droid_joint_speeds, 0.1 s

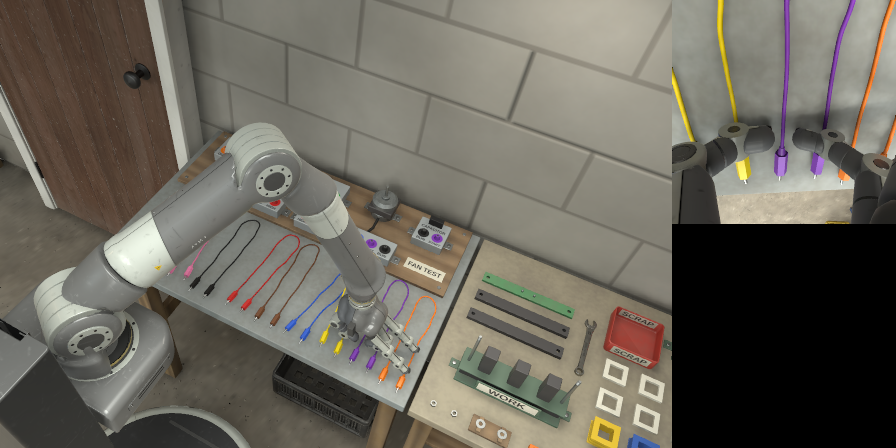R joints 33 54 -9 104 3 23 37, 462 -365 9, 0 -10 -99, 2 -99 10, 16, tips 0 -21 158, 30 124 157, 0 18 160, -30 124 157. Torso joints 844. Base. Camera -219 -559 1289, 59 25 -77, 46 -89 6

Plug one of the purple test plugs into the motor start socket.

[0.11, -0.06, 0.03, 0.20, 0.03, -0.18, -0.05, 0.89, 0.000, 0.000, 0.000, 0.000, 0.000, 0.000, 0.000, 0.000, 0.000, 0.000, 0.000, 0.000, 0.000, 0.000, 0.000, 0.00]
